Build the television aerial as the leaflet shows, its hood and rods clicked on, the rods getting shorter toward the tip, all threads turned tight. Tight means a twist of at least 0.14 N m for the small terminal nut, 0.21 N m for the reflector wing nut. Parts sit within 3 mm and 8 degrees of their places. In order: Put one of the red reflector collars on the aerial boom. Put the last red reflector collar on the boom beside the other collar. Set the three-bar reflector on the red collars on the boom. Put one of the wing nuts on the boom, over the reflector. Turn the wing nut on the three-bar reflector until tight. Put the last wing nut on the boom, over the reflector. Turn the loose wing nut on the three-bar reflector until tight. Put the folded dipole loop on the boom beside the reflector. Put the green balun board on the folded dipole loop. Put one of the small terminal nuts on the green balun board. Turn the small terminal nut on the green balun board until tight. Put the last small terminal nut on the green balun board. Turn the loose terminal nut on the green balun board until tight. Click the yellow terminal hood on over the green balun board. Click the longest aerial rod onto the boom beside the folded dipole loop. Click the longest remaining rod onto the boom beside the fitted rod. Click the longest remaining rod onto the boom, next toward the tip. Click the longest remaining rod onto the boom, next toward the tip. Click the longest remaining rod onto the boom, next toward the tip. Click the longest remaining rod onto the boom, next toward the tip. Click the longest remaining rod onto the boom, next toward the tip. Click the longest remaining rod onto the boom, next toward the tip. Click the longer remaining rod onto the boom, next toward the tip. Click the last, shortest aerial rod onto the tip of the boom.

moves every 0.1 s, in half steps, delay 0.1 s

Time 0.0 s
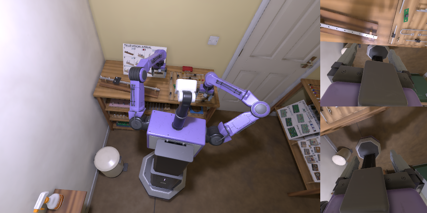C556 R592743432500600500598500481094e649684370 L509751494500600500598500481094e474675421

hold
R500494500 L500494500
R500482500e500482500 L500482500e500482500
R500464500e500464500 L500464500e500464500
R500444500e499446499 L500444500e500448500
R499434499e499440499 L499434499e500442497
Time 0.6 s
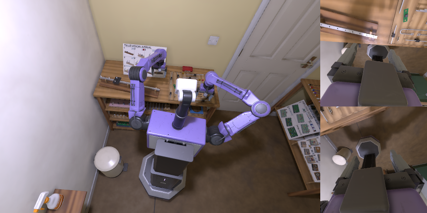C556 R592740432500600500598500481094e649680370 L509747494500600500598500481094e474671421

R499434499e497440497 L499434499e500442497
R500438500e499442499 L500438500e500442497
R500442500e500444500 L500442500e500444500
R500444500e500444500 L500444500e500444500
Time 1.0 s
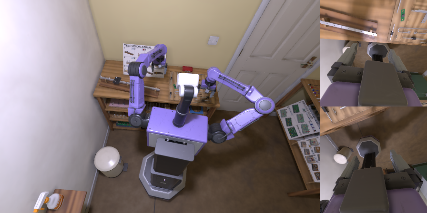C556 R592731431500600500598500481094e649673370 L509738494500600500598500481094e474664420

R500452500e501448501 L500452500e500446503
R500466500e503458503 L500466500e500456503
hold
R500494500
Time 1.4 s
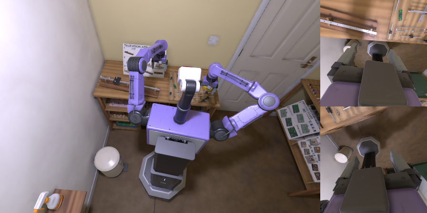C556 R592723432500600500598500481094e649664370 L509730494500600500598500481094e474655420

hold
hold
hold
L490498476
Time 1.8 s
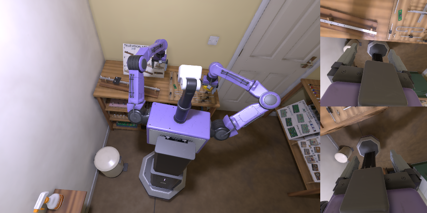C556 R592722432500600500598500481094e649663370 L509730494500600500598500481094e475654421

L477500450
L460500413
L448498386
L440498366
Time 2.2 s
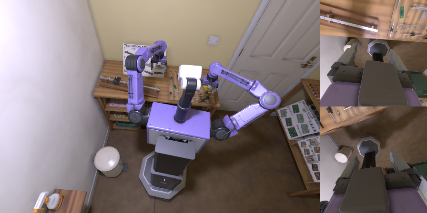C556 R592722432500600500598500481094e649663370 L506730487500600500598500481094e469648412

L436498359e425454388
L446500372e411476408
L454502392497500500500e362520450
L463502410e329564484
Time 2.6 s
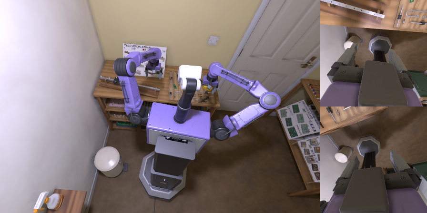C556 R592722431500600500598500481094e649663370 L497730468500600501598500482094e460642399

L464500423e320598504
L464498429e336614506
L467498437e370610504
L477498456e417580503
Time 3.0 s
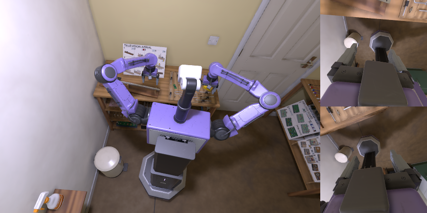C556 R592722432500600500598500481094e649663370 L491730453501600500598499481094e428658397

L489498477e459544504
hold
hold
hold
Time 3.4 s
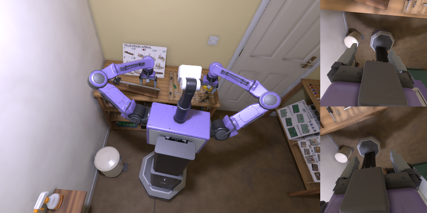C556 R592722431500600500598500481094e649663370 L489730449501600500598499481094e423664397

hold
hold
R500504497497498500500
R503514494493496501500e499498501
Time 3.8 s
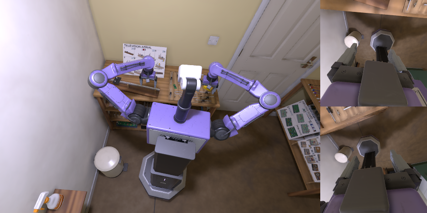C556 R592722431500600500598500481094e649663370 L489730449500600500598500481094e423664398

R506528492489494503500e494496503
R510544487483490505500e491492503 L500500500
R513558482477488508500e489490505
R519570476470486512500e486486508
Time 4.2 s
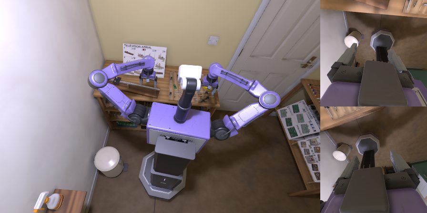C556 R593727430499600494599500485094e648662371 L489730449500600500598500481094e423664398

R526580472469486516500e481484510
R533586468467486521500e479482510
R544590465470488524500e474480508
R557590461473492526500e473478507
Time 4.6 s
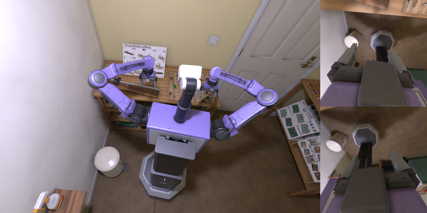C556 R596738426492597478599506491094e646660372 L489730449500600500598500481094e423664398

R571590462478498527500e472476505
R584586460485502525500e470474504
R601580461494506523500e467472501
R618570461504510518500e466472499
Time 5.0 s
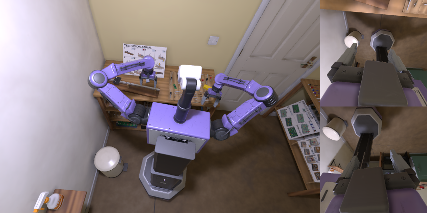C556 R606752420479591465598519493094e642657373 L489730449500600500598500481094e423664397

R634560460513514513500e463470497
R648548457520516503500e463470494
R662536452524516496500e462470492
R671522446529514486500e462472492
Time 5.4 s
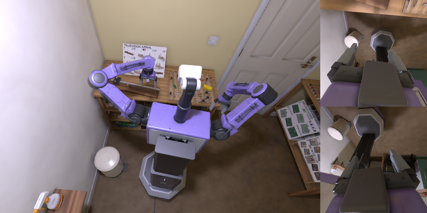C556 R625763414468590470595529487094e637653373 L489730449500600500598500481094e423664397

R674506441529512478500e462472489
R671492432526510472500e462472489
R661480428525508468500e465476490
R650472425520506466500e466478491
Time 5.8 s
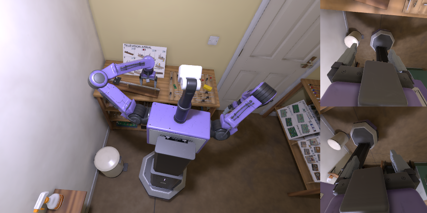C556 R652765406474596486596524484094e632649371 L489730449500600500598500481094e423664398

R633466427518504466500e469480491
R613464433512504469500e472484494
R590466441508502473500e476488495
R566472456505502479500e482492498
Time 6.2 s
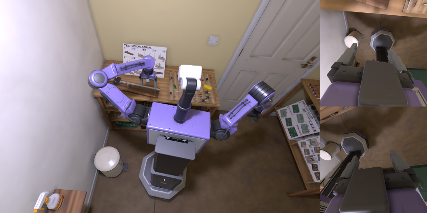C556 R674760394490599498598509482094e627645369 L489730449500600500598500481094e423664398

R541480471503500486500e487494498
R521490485
hold
R503500497
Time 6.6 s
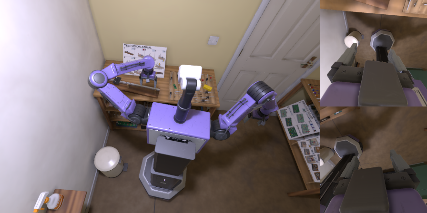C556 R683756389499600500598501481094e625644368 L489730449500600500598500481094e423664397

hold
hold
R519512490e512510516
R540526481e534522520
R571548464
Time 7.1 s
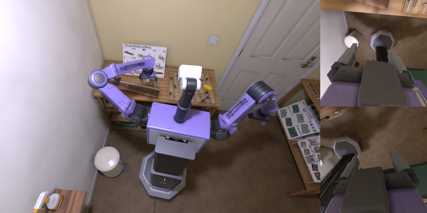C556 R683757388500600500598500482094e625644369 L489730449500600500598500481094e423664397

R596566455
R613578444
R620582440
R623582437
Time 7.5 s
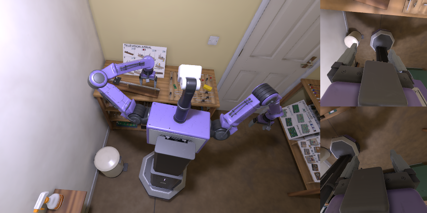C556 R699767381499600500598501482094e642655369 L489730449500600500598499481094e423664398

R623582437
R623584437
R624584438
R623584440
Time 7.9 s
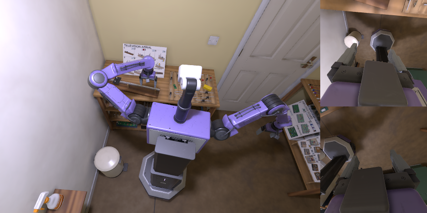C556 R715778373499600500598501482094e654667365 L489730449501600500598499481094e423664397

R618582441
R603570448
R583554456
R554532470
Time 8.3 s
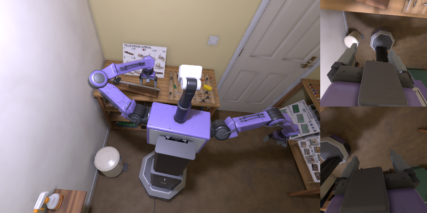C556 R734791364498600500598501482094e666688358 L489730449500600500598500481094e423664397

R530516482
R511504492
hold
hold
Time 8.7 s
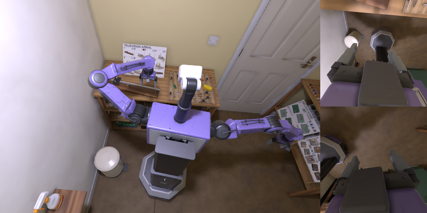C556 R740795360499600500598501482094e668698354 L489730449500600500598500481094e423664398

hold
hold
B502500506
B505500515
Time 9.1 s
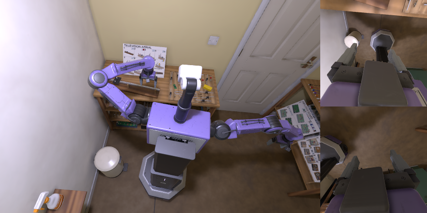C556 R741795361500600500598500482094e668698355 L489730449500600500598500482094e423664397

B509500528
R498500507 L497502503 B513500539
B516501550
B519501558
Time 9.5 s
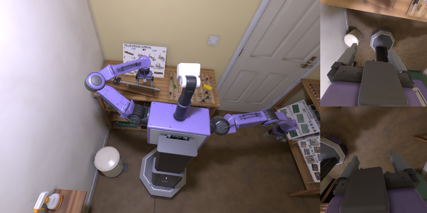C556 R738795387500600500600500492094e667698374 L479730448500600500600500492094e419664391

R499498504 B521501566
L497500500 B524502572
L497500500 B525502578
R499498504 B527502581
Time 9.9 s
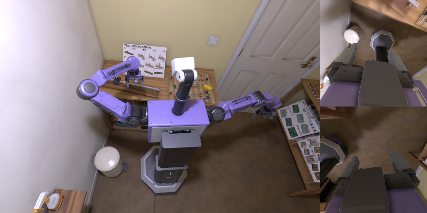C556 R728795431500600500600500510094e662698400 L462730445500600500600500510094e414664380

B527502581
B527502583
B527502581
B526502578
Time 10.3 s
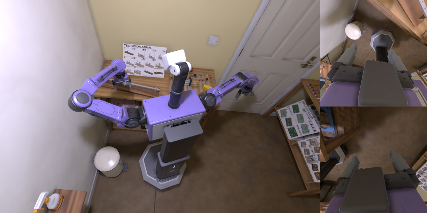C556 R703795486500600500594500533094e646699440 L441730437500600500595500533094e409664362

B524502573
B522502568
B520501559
R501498496 B517501550
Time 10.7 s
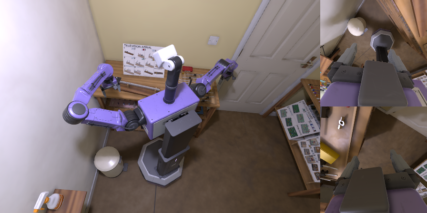C556 R667795532500600500585500553094e618698478 L423730425501600500585500553094e409664342

B513501540
R503500497 L503498500 B510501531
R504500496 B506501518
hold
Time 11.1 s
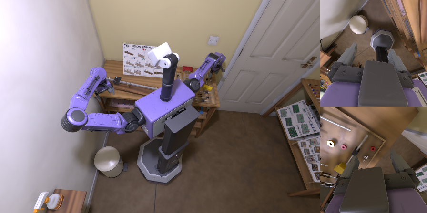C556 R650795547500600500579500561094e608698488 L416730419501600500580500560094e411664336

R506502497 L503500500
R506500497
hold
hold
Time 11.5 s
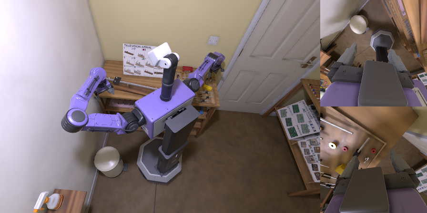C556 R650795547500600500579500561094e606698489 L417730419500600500579500561094e411664336

hold
hold
hold
R500502500500458500470
